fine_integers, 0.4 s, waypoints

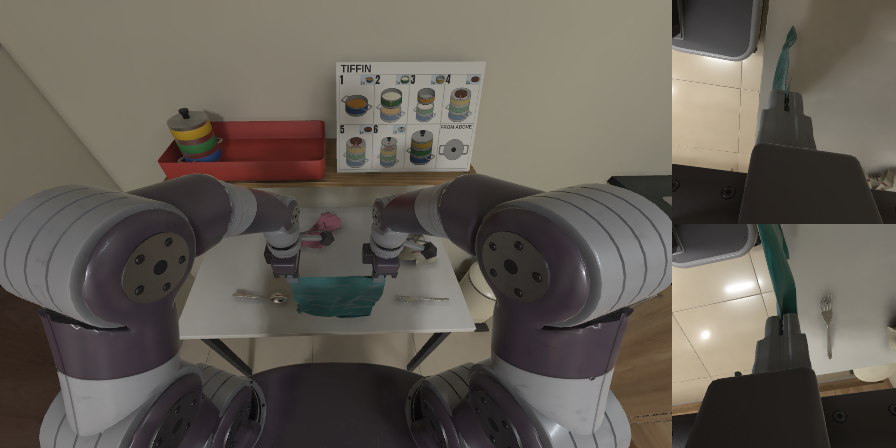R 336 -104 288, 0 0 -100, 100 -1 0, 2. L 334 105 290, -1 0 -100, 100 0 -1, 2. Base. Head 0 48. Camera 20 0 832, 67 0 -74, 0 -100 0
33585,-10408,28838,22263,22147,54,157,33400,10516,28968,-22162,-22118,55,179,0,0,0,-12,8380

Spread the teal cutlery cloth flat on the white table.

33171,-10405,28470,22242,22149,32,0,32986,10514,28600,-22148,-22116,32,0,-14,0,1,-15,8378
